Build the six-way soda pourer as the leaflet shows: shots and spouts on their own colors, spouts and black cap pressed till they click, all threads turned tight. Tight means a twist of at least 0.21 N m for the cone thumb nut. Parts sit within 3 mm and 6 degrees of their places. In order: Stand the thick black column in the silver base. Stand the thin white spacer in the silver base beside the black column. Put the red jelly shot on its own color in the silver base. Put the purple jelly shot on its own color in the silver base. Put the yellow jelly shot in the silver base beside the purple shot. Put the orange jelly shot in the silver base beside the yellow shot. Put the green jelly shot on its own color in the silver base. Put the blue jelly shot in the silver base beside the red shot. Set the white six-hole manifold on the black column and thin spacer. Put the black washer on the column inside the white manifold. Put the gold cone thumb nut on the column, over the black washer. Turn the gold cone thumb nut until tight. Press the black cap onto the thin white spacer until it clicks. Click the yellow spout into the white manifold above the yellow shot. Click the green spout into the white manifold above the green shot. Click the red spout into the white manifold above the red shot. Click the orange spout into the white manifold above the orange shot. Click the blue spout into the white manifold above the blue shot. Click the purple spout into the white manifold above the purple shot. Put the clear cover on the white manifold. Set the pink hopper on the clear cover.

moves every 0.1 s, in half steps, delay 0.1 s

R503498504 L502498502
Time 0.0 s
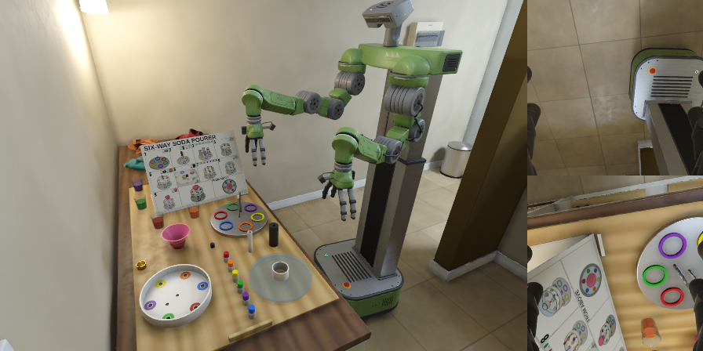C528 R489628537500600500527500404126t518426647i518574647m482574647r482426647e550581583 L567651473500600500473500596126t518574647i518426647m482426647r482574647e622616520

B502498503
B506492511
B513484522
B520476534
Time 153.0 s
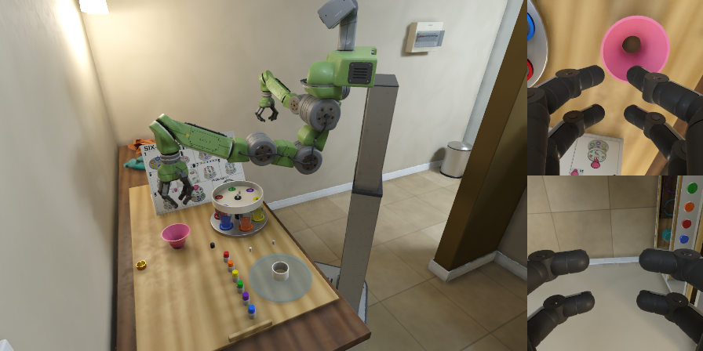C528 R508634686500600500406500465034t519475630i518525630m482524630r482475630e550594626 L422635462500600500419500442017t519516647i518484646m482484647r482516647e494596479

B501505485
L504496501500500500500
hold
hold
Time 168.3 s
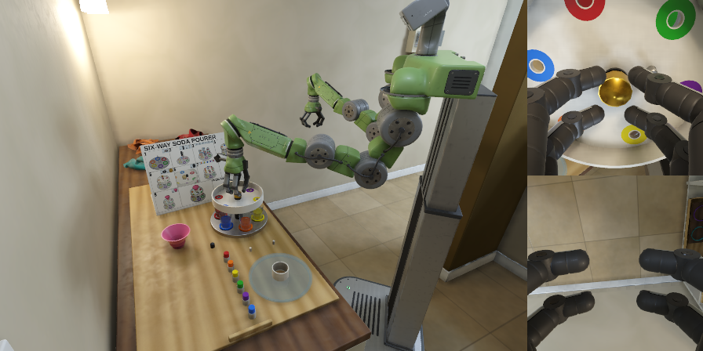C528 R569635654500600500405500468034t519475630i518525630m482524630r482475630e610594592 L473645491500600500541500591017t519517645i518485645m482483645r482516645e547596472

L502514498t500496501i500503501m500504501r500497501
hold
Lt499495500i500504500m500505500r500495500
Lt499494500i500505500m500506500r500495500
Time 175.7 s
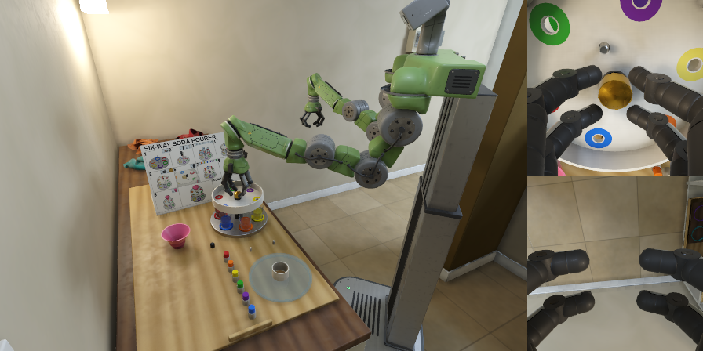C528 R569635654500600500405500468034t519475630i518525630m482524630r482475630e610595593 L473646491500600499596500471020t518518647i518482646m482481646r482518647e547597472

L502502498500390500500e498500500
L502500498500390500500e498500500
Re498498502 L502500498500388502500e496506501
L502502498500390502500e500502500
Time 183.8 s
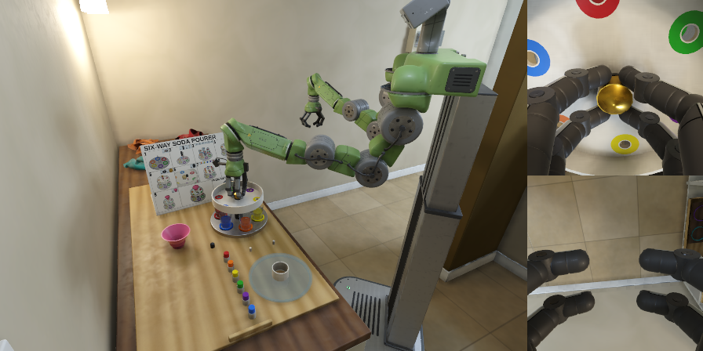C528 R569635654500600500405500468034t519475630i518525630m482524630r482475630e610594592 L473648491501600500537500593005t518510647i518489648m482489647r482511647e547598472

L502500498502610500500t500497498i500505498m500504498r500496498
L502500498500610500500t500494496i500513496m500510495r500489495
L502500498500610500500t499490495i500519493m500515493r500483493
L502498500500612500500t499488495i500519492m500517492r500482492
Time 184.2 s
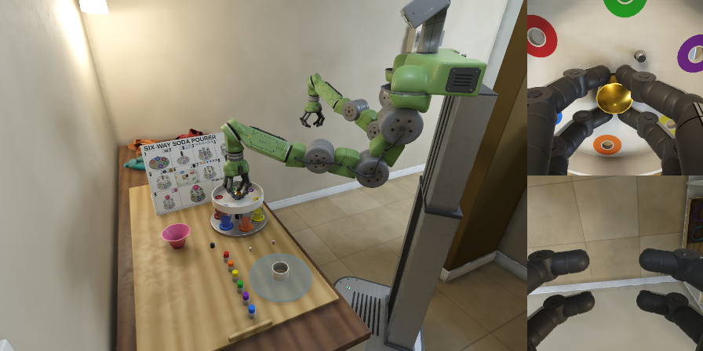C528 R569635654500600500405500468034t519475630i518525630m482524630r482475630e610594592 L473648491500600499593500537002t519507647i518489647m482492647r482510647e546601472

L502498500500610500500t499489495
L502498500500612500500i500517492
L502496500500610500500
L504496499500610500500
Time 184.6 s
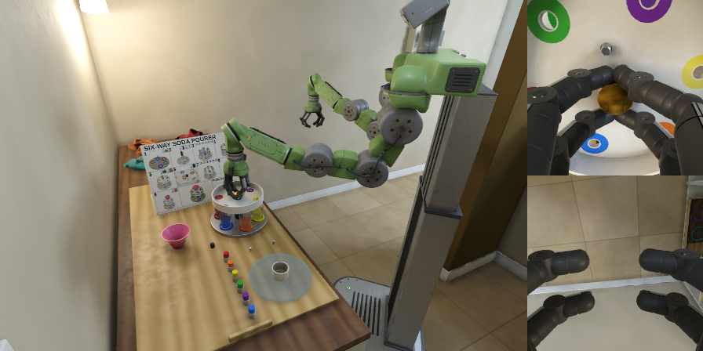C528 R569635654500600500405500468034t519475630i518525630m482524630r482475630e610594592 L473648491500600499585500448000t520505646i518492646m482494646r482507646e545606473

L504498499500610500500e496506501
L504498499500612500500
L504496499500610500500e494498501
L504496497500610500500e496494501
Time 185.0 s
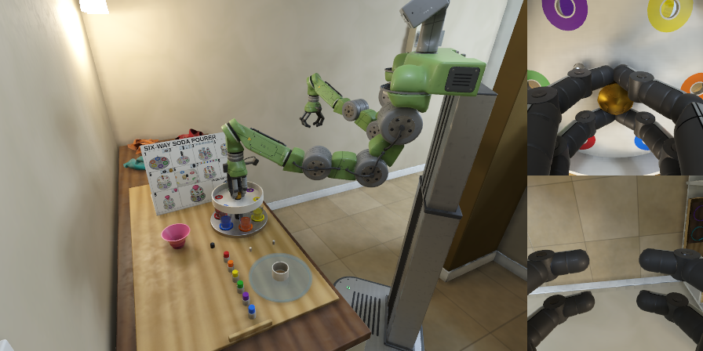C528 R569635654500600500405500468034t519475630i518525630m482524630r482475630e610594592 L473648491499600500529500404000t520505646i518492646m482494646r482507646e545608473

L504496497500610500500
L502496498500610500500
L502496498500612500500
L502496498500612500500
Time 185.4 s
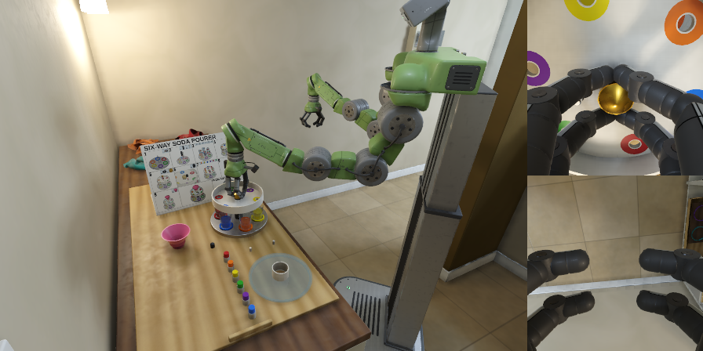C528 R569635654500600500405500468034t519475630i518525630m482524630r482475630e610594592 L473648491500600500450500414000t520505646i518492646m482494646r482507646e545609473

L502496498500610500500
L502496498500610502500
L502496498500610502500
L502496498500610500500
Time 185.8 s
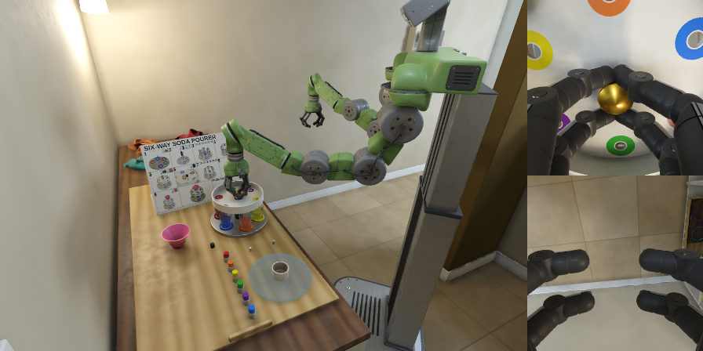C528 R569635654500600500405500468034t519475630i518525630m482524630r482475630e610594592 L473649491500600500401500490000t520504646i518492646m482494646r482507646e544613473

L500496498500610500500
L502496500500610500500
L502496500500610500500
L502496500500610500500
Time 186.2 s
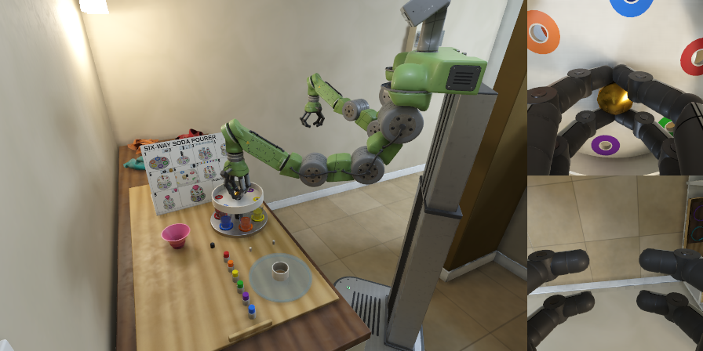C528 R569635654500600500405500468034t519475630i518525630m482524630r482475630e610594592 L473649491500600500419500558000t520504646i518492646m482495646r482506646e543614473

L502496500500604500500
L502496500502564500500
L502496500502524500500
hold
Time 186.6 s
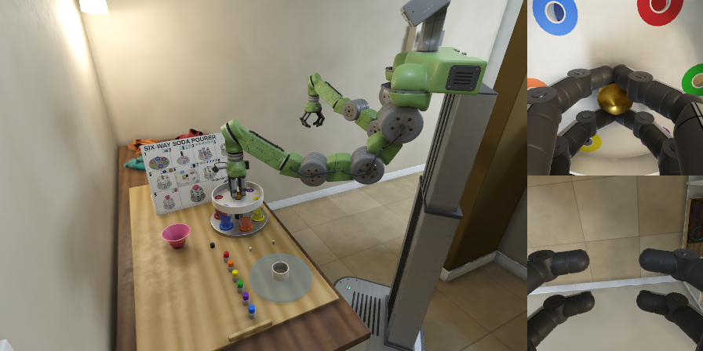C528 R569635654500600500405500468034t519475630i518525630m482524630r482475630e610594592 L473649491501600500474500597000t520504646i518492646m482495646r482506646e543613473

hold
L502494500
L502490500t499496497i500511494m500508495r500491495
L502488500t499506500i500499498m500496499r500503499
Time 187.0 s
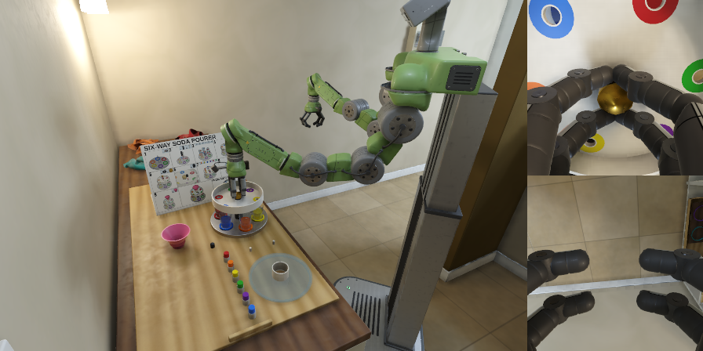C528 R569635654500600500405500468034t519475630i518525630m482524630r482475630e610594592 L473649491501600500476500597000t520504646i518492646m482495646r482506646e543613473

L502486500500492502500t499513501i500491500m500489501r500511501
L502486500500454502500t499513501i500490500m500488501r500511501
L502488500500412500500t499511501i500491501m500489501r500511501
L504498497500392498500t499504500i500496500m500494500r500505500
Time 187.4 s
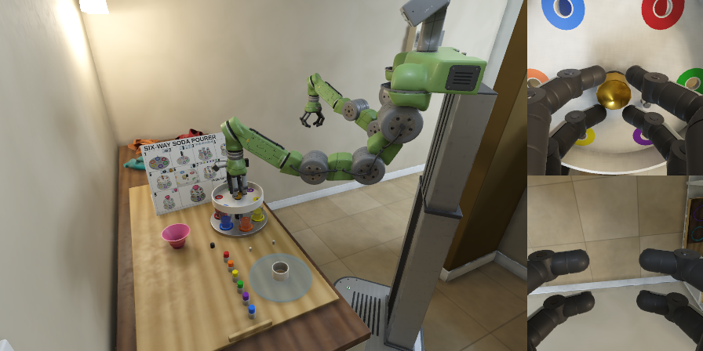C528 R569635654500600500405500468034t519475630i518525630m482524630r482475630e610594592 L473647491500600501454499589018t519517646i518483646m482484646r482516647e543612473

L502500498500388500500t499500500i500499500m500499500r500501500
L502500498500390500500i500501500
L502498498500390500500t500499500m500502500
L502496498500390500500r500499500
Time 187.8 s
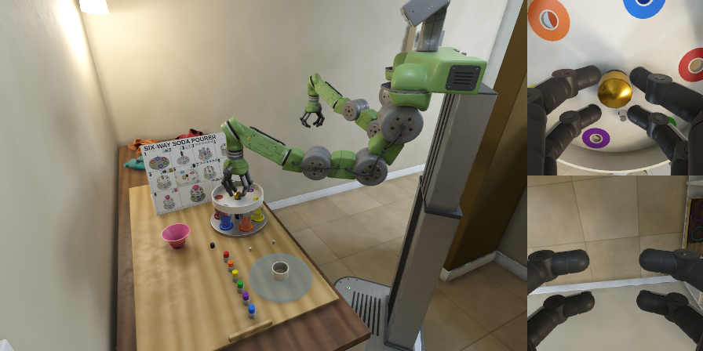C528 R569635654500600500405500468034t519475630i518525630m482524630r482475630e610594592 L473646491500600500401500516021t518518646i518481646m482481647r482519647e545606473

L504498497500390500500
L504500497500390500500
L502498498500390500500
L502498498500390500500
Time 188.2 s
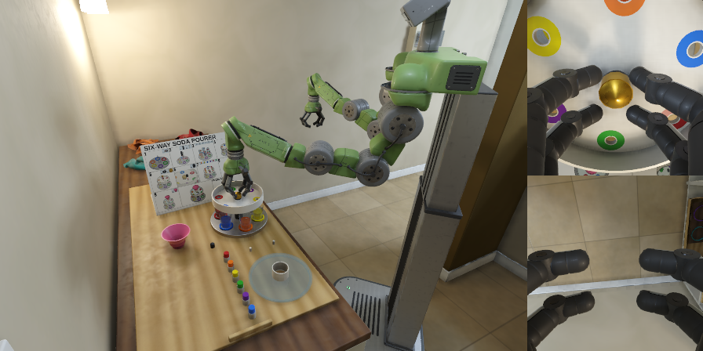C528 R569635654500600500405500468034t519475630i518525630m482524630r482475630e610594592 L473646491500600500416500446021t518518646i518482646m482482647r482518646e546602472

L502498498500390500500
L502500500500390500500
L502498500500390500500e498488502
L502498498500390502500e496500501
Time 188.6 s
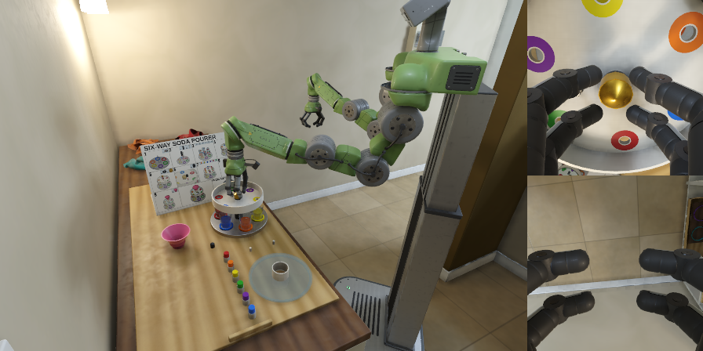C528 R569635654500600500405500468034t519475630i518525630m482524630r482475630e610594592 L473646491500600500483500401021t518518646i518482646m482482647r482518646e547597472

L502498498500390502500e494504501
L502498498500390500500
L502500498502390500500e498494500
Re496498503 L502500498500390500500e496506501
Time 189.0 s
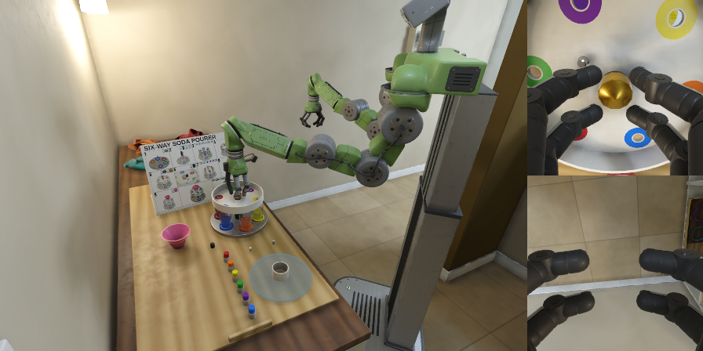C528 R569635654500600500405500468034t519475630i518525630m482524630r482475630e610594592 L473646491500600499560499420021t518518646i518482646m482482647r482518646e547596472

L502500498500390500500
L502500500500390500500
L504500497500388500500
L504500497500388502500
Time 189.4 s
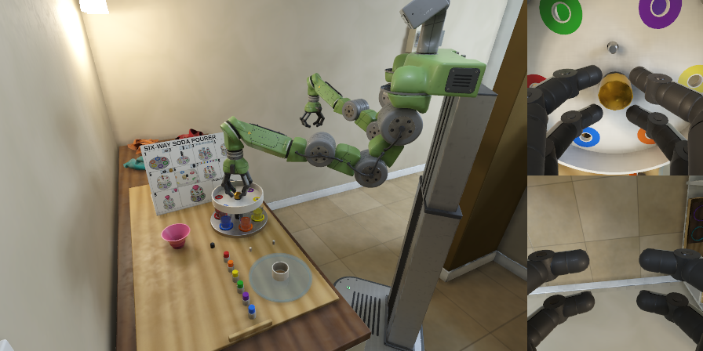C528 R569635654500600500405500468034t519475630i518525630m482524630r482475630e610594592 L473647491501600499600499491021t518518646i518482646m482482647r482518646e547595472

L502500498500390502500
L502502498500390500500
L502500498500390500500
L502502498500390502500
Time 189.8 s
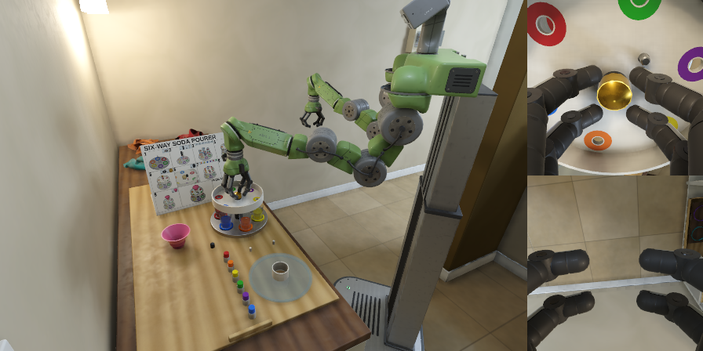C528 R569635654500600500405500468034t519475630i518525630m482524630r482475630e610594592 L473647491501600499574500567021t518518646i518482646m482482647r482518646e547591472

L502502498500398502500t500498500i500503500m500503500r500497500
L502502498500436500500t500495500i500505500m500505500r500495500
Lm500505500
L502502500t500495500i500505500m500505500r500495500
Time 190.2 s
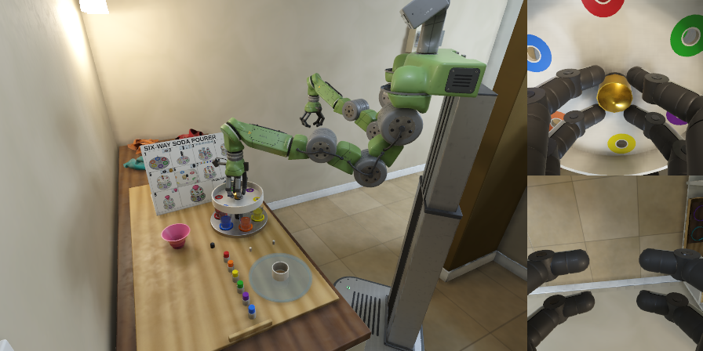C528 R569635654500600500405500468034t519475630i518525630m482524630r482475630e610594592 L473648491501600500523500597014t518515646i518485647m482485647r482515647e548591472

L502504500500508500500t500495500i500505500m500505500r500495500
L502504498500546500500t500495500i500505500m500501500r500495500
L504502497502588500500t500498500i500500499r500499500
L502500498502606500500t500497498i500506497m500507497r500493497
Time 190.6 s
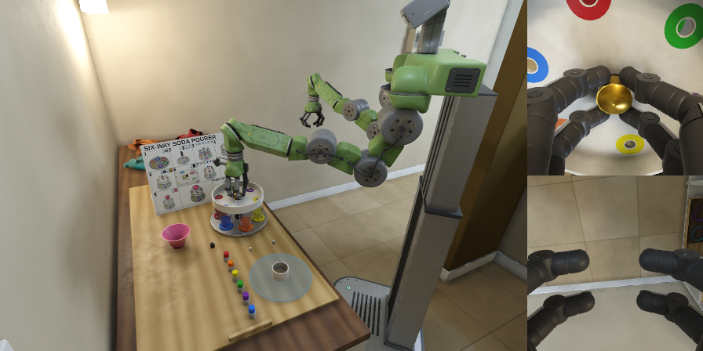C528 R569635654500600500405500468034t519475630i518525630m482524630r482475630e610594592 L473648491501600500545500589005t518509647i518489647m482488647r482511647e547592472

L502498498500610500500t500494497i500513494m500513494r500488494
L502498498500610500500t500491495i500516493m500516493r500484492
L502498500500610500500
L502496500500612500500
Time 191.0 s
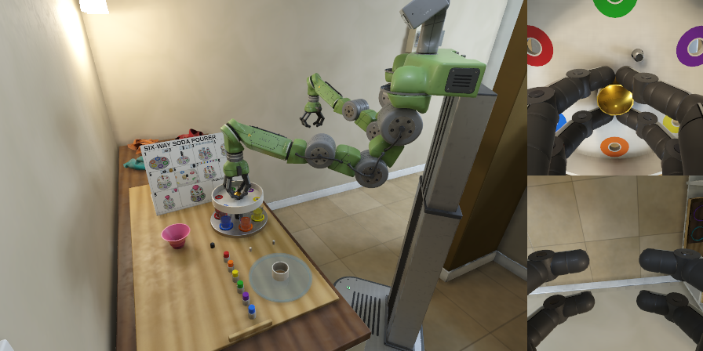C528 R569635654500600500405500468034t519475630i518525630m482524630r482475630e610594592 L473649491501600499596499528000t519507645i518492645m482492645r482509646e547596472

L502496500500610500500
L502496500500610500500
L504496499500610500500
L504496499502612500500
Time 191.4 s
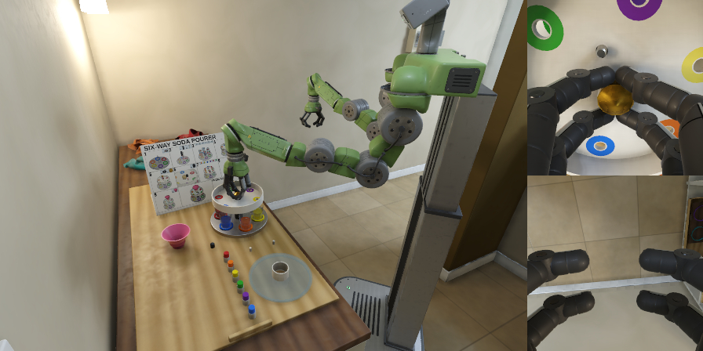C528 R569635654500600500405500468034t519475630i518525630m482524630r482475630e610594592 L473649491500600499586499448000t519507645i518492645m482492645r482509645e547600472

L502496500502612500500
L502496498500610500500
L504496497500610500500
L502496500500610500500
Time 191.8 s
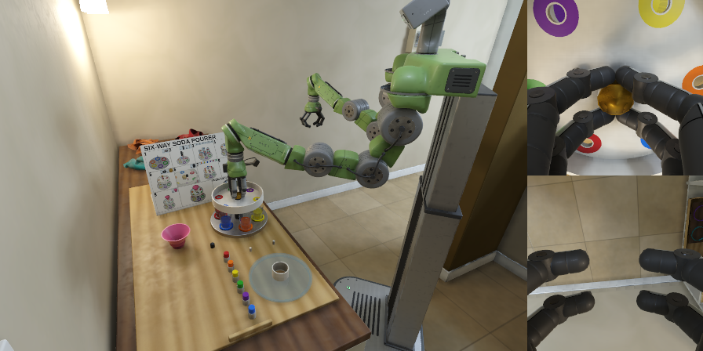C528 R569635654500600500405500468034t519475630i518525630m482524630r482475630e610594592 L473649491500600500509500400000t519507645i518492645m482493645r482509645e546605472

L502496498500612500500
L502496498500612500500
L502496498500610500500e496502501
L502496500500610502500e498494500
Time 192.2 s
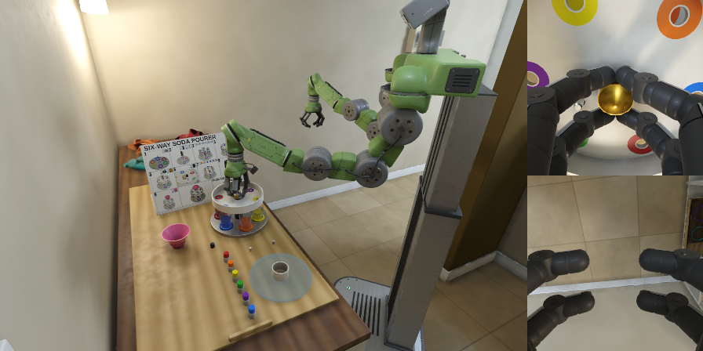C528 R569635654500600500405500468034t519475630i518525630m482524630r482475630e610594592 L473649491500600500440500420000t519507645i518492645m482493645r482509645e545608473

L502496498500610500500
L502496498500610500500e492502501
L502496500500610500500e494500501
L502496500500612500500e496498501
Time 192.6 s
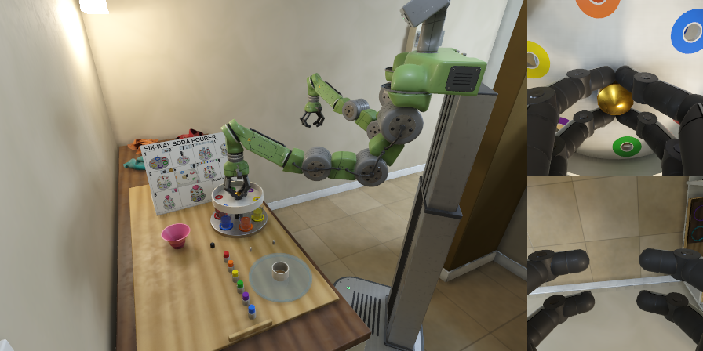C528 R569635654500600500405500468034t519475630i518525630m482524630r482475630e610594592 L473649491500600500401500489000t519507645i518492645m482493645r482508645e545608473

L502496500500610500500
L502496500500610502500
L502496500502610500500
L502494500500610500500
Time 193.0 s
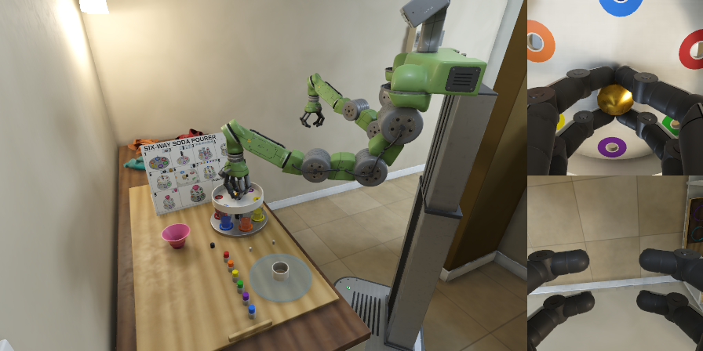C528 R569635654500600500405500468034t519475630i518525630m482524630r482475630e610594592 L473649491500600500425500566000t519507645i518492645m482493645r482508645e545610473

L502496500500604500500
L502496500500566500500
hold
hold
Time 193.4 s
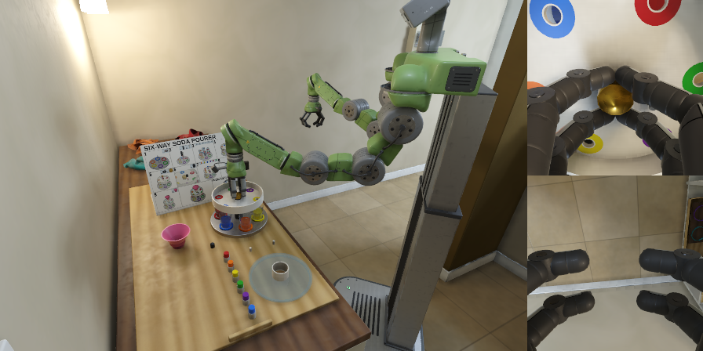C528 R569635654500600500405500468034t519475630i518525630m482524630r482475630e610594592 L473649491501600500475500597000t519507645i518492645m482493645r482508645e543612473

hold
L502492500t499495498i500511495m500511495r500488495
L502490500t499501500i500503498m500502498r500497498
L502488500t499508502i500493501m500493501r500506501
L502486500500494502500t499510501i500491501m500490501r500509501
L504488499500458502500t500510501i500491501m500490501r500509501
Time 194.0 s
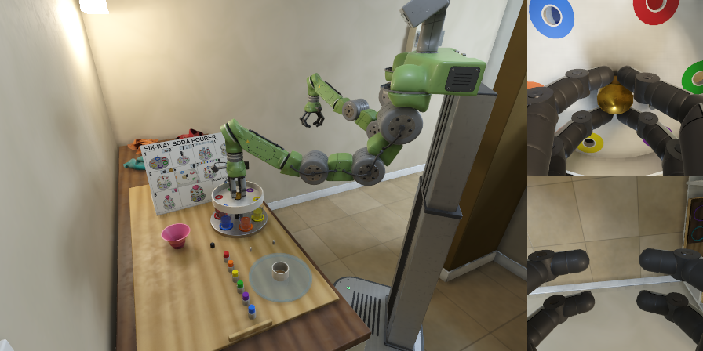C528 R569635654500600500405500468034t519475630i518525630m482524630r482475630e610594592 L473648491501600500475500597004t519510646i518490646m482490646r482510646e543612473

L504498497500416500500t500505501m500493501
L502500498500398500500t500501500i500498500m500498500r500502500
L502498498502396500500
L502498498502396500500m500501500
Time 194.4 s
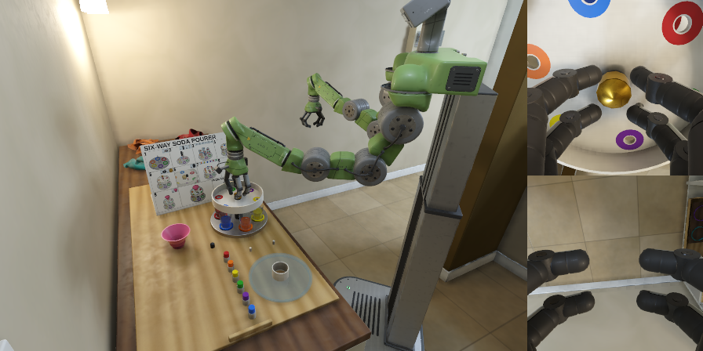C528 R569635654500600500405500468034t519475630i518525630m482524630r482475630e610594592 L473647491500600500431500572021t518519647i518481647m482481647r482519647e544608473

L501498496500396500500m500501500
L504498497500396500500
L504498497500396500500
L502498498500396500500
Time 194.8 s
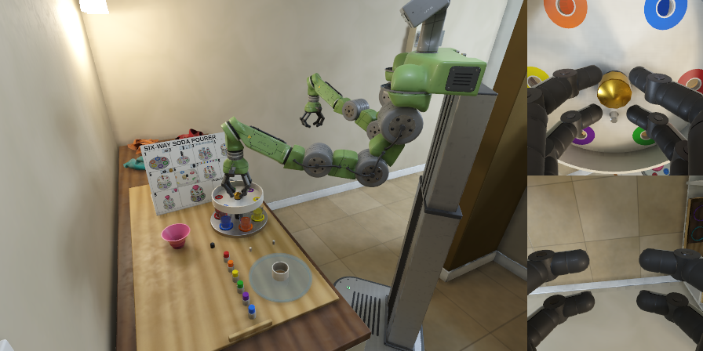C528 R569635654500600500405500468034t519475630i518525630m482524630r482475630e610594592 L473647491500600501400500493020t518518646i518482646m482482647r482518647e546603472

L502498498500396500500
L502498500500396500500
L502500500500396500500
L502498498500396500500
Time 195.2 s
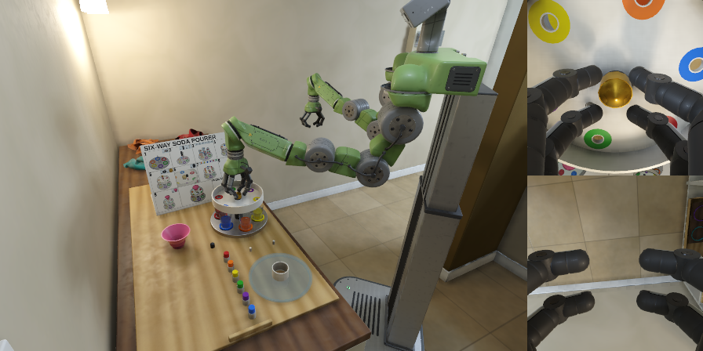C528 R569635654500600500405500468034t519475630i518525630m482524630r482475630e610594592 L473647491500600500427500431020t518518646i518482646m482482647r482518647e547599472

L502498498500396500500e500492500
L502498498502396502500e498500500
L502500498502396500500e498502500
L502498498500396500500e496502503
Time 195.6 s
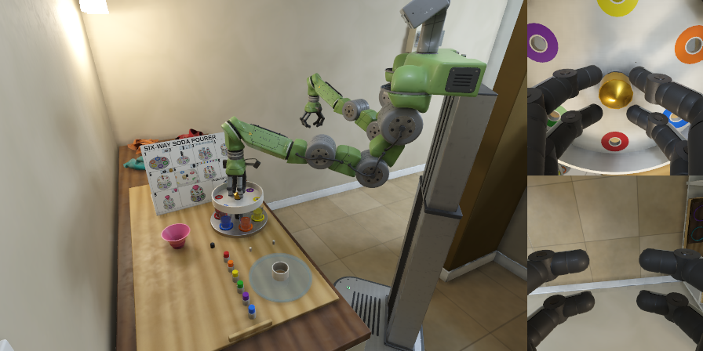C528 R569635654500600500405500468034t519475630i518525630m482524630r482475630e610594592 L473647491499600500497500400020t518518646i518482646m482482647r482518647e547597472

L502498498500394500500e496500503
L502498500500394500500e496500503
L502500498500396500500e496498501
L502500498500396500500e498500500
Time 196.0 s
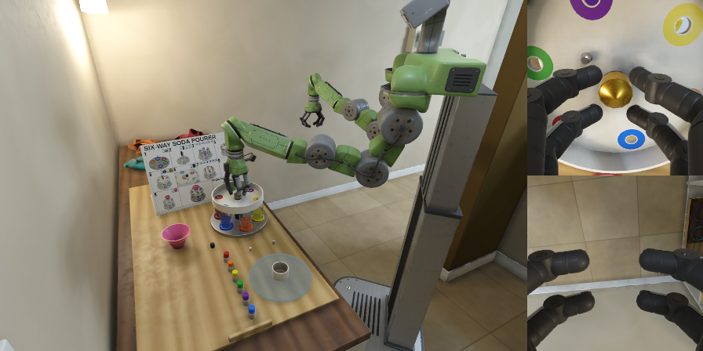C528 R569635654500600500405500468034t519475630i518525630m482524630r482475630e610594592 L473647491500600499569500427020t518518646i518482646m482482647r482518647e547597472

L502500498500396500500e498500500
L504502497500394500500e498500500
L502500498500394500500e498502500
L502500498500396502500e498500500
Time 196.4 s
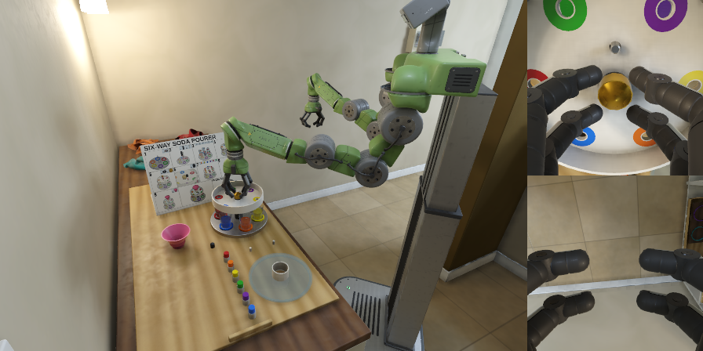C528 R569635654500600500405500468034t519475630i518525630m482524630r482475630e610594592 L473647491501600499600499497020t518518646i518482646m482482647r482518647e547597472

L502500498500396502500e500500500
L502500498500396500500e498502500
L502502498502396500500e498500500
L502500500500396500500e498502500
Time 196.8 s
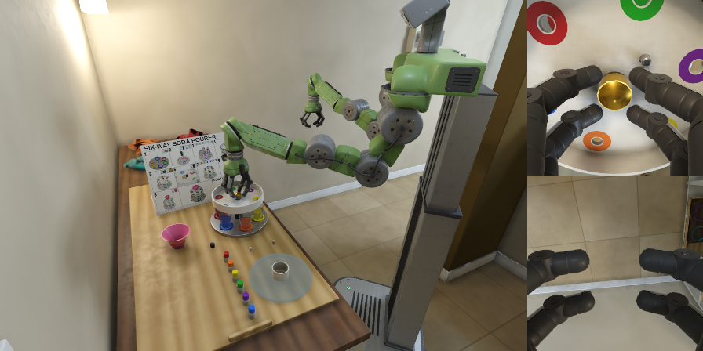C528 R569635654500600500405500468034t519475630i518525630m482524630r482475630e610594592 L473647491501600499573500568020t518518646i518482646m482482647r482518647e547597472

L502502498500402500500t500498500i500502500m500503500r500497500
L502504498500438500500t500496500i500504500m500505500r500495500
L502504498t500496500i500504500m500505500r500495500
L504506497t500496500i500504500m500505500r500495500
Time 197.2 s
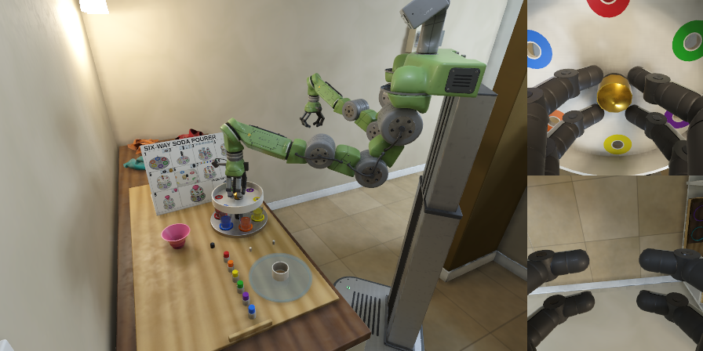C528 R569635654500600500405500468034t519475630i518525630m482524630r482475630e610594592 L473648491501600500516500599017t518516646i518483646m482484647r482516647e547596472

L502506500t500496500i500505500m500505500r500495500
Lt500496500m500505500r500495500
L502500498500506502500t500496500i500505500m500501500r500495500
L502500498500540502500t500496500i500505500r500494499
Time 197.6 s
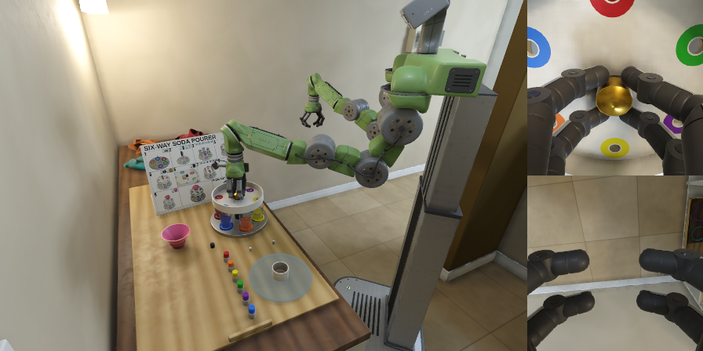C528 R569635654500600500405500468034t519475630i518525630m482524630r482475630e610594592 L473649491501600500515500599007t518511646i518488647m482489647r482511647e547597472

L502500498500578500500t500501500i500506500r500494499
L502500498500596498500t500499500i500503499m500503499r500496499
L502500498500598500500t500489495i500517491m500518492r500483491
L502500498500598500500t500478489i500530482m500531483r500469481
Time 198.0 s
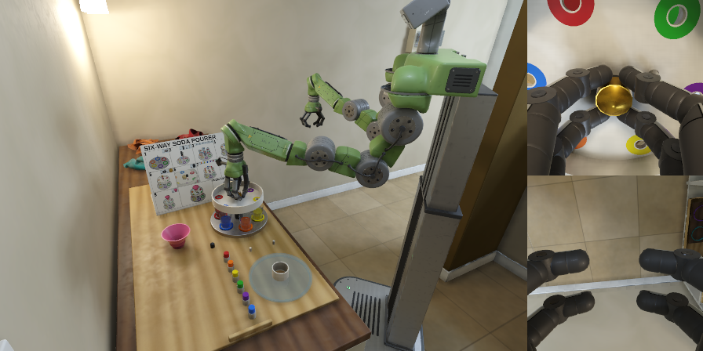C528 R569635654500600500405500468034t519475630i518525630m482524630r482475630e610594592 L473649491501600500559500581004t518510647i518490648m482489647r482509648e547599472

L502498498500598500500t500474484i500537474m500537475r500462473
L502496500500596500500
L502496500502598500500i500536475m500535476r500463474
L504494499502598500500t498483489m500531478
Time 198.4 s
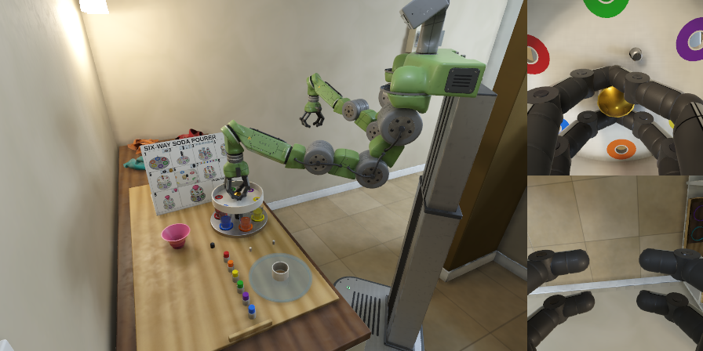C528 R569635654500600500405500468034t519475630i518525630m482524630r482475630e610594592 L473650491500600499599500512000t521499642i518494645m482498644r482505645e546603472

L504494499500598500500
L502496500500598500500
L504494499500598500500
L504494499500598500500
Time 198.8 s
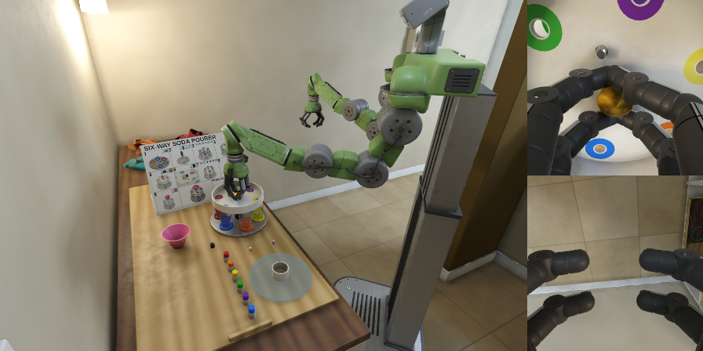C528 R569635654500600500405500468034t519475630i518525630m482524630r482475630e610594592 L473650491500600500586500449000t521499642i518493646m482498644r482505646e546606472

L502496500500598500500
L504496499500598500500
L504496499500590500500e498500502
L504496499500556500500
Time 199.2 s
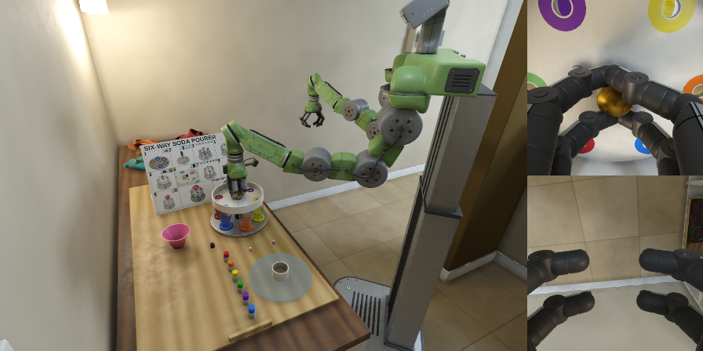C528 R569635654500600500405500468034t519475630i518525630m482524630r482475630e610594592 L473650491500600500530500405000t521499642i518492647m482498644r482505646e545609473

L504496499500520502500
Lt497486492i500535476m500528481r500466477
L504496499500500500500t497485491i500536475m500529480r500465476
Lt497484490i500538473m500530478r500463474
